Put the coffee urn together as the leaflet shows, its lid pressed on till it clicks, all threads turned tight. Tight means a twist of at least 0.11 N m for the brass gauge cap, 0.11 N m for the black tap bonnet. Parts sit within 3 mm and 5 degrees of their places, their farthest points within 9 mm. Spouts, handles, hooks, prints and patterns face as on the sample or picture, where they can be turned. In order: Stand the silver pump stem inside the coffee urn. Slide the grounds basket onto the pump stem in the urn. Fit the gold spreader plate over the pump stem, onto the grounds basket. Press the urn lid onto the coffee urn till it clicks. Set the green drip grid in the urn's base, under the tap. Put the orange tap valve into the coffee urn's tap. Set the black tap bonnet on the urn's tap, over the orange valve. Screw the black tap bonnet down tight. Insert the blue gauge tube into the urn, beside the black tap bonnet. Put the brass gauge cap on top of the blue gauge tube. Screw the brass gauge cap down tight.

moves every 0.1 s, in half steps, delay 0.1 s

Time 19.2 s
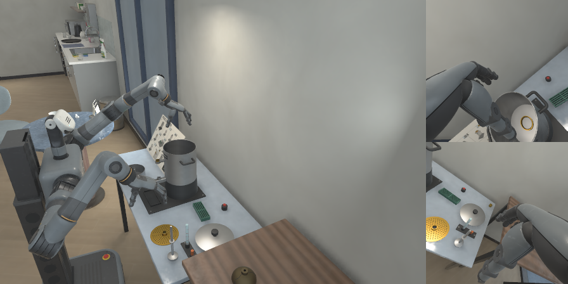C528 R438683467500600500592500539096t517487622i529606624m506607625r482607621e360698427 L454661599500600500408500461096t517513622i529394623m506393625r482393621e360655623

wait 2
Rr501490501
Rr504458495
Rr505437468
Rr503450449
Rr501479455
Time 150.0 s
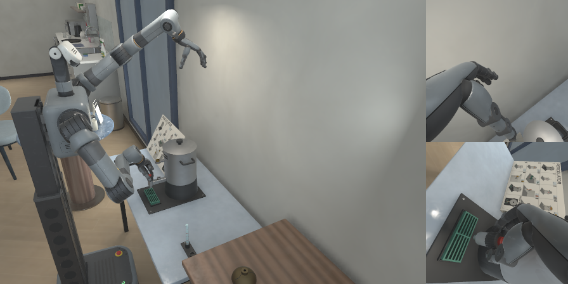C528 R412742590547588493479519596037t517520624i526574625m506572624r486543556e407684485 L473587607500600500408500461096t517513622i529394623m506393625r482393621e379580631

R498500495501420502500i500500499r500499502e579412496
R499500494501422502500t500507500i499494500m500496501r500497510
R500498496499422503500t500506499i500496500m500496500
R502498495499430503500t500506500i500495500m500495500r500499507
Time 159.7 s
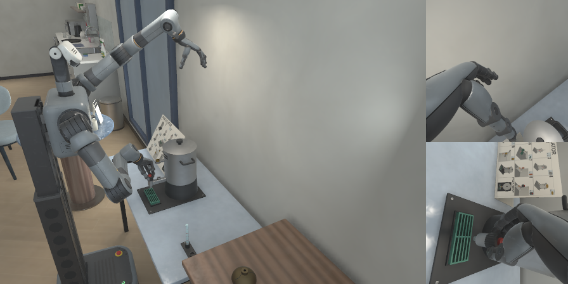C528 R412742591540589478515518597027t517525623i526569625m506566624r486543557e403688490 L473587607500600500408500461096t517513622i529394623m506393625r482393621e379580631

Rt501512497i499493498m500496498
R497498499t500499500i500500501m500500501
Ri500501500m500501500
R499498498498500501500t500499500i500501500m500501500
R499498498498490501500t500499499i500502499m500502499
R498500496500474500500t500497500i500503500m500503500
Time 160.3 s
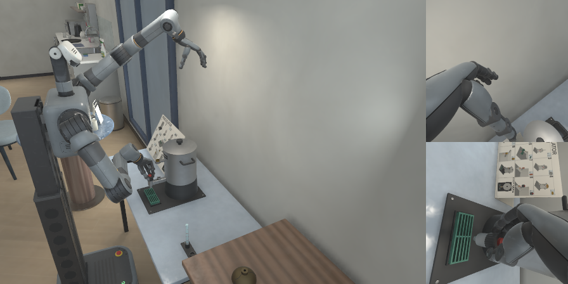C528 R411741591540589477515518597031t517523624i526571626m506568624r486543557e403688490 L473587607500600500408500461096t517513622i529394623m506393625r482393621e379580631

R498500496500454500500t500495500i500504499m500506500r500499504
R499500494500436500500t500497500i500502499r500499505
R499500494500424500500t500499500m500502500r500499505e565432474
R501500493500422500500i500499500r500499505
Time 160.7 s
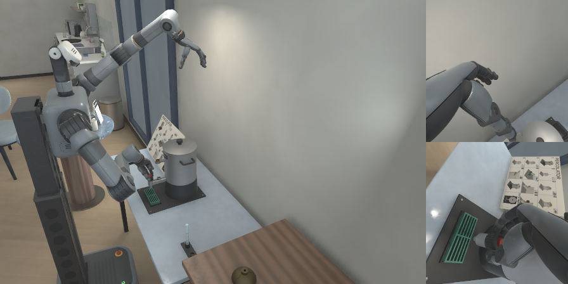C528 R411741591546588490484519597039t517519623i526575625m506574624r487542560e410682486 L472587607500600500408500461096t517513622i529394623m506393625r482393621e379580631

R502500495500422500500r500499505
R502500495501422502500
R502500495501420502500
R505500496501420502500
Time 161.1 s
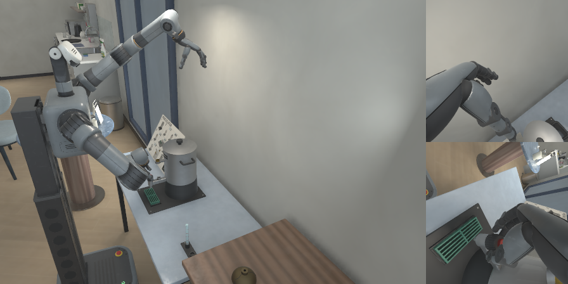C528 R411742590544588517434519572039t517519623i526574625m506574624r487541566e424665485 L473587607500600500408500461096t517513622i529394623m506393625r482393621e379580631

R507500495498428501500
R507500497498438501500
R510500498497442499500t500502500i500498500m500499500e526420574
R508500499499438498500t500505500i500495500m500496500e509472544
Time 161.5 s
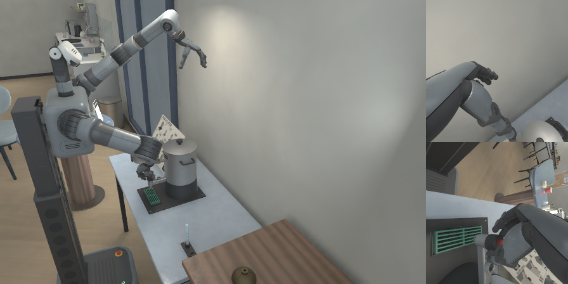C528 R411742590529588537406519528039t517519623i526574625m506574624r487541566e437640499 L473587607500600500408500461096t517513622i529394623m506393625r482393621e379580631

R501500497498434501500
R501498497499438503500t500504500i500501500m500496500
R502498499499450503500t500501500i500499500m500501500
Rt501515496i499492498m500494498r500500499
